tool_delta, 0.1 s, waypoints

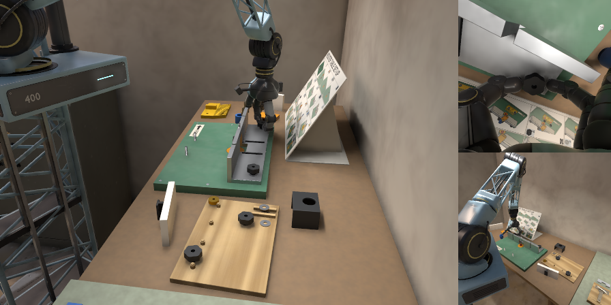R 114 473 1185, 0 100 0, -26 0 96, 37, tips 0 -31 158, 30 122 159, 0 29 160, -30 125 157. Base. Camera 518, 0 44 90, 100 1 0

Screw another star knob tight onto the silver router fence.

R501499501500500500490t500505500i500503497m500495500 B500500500
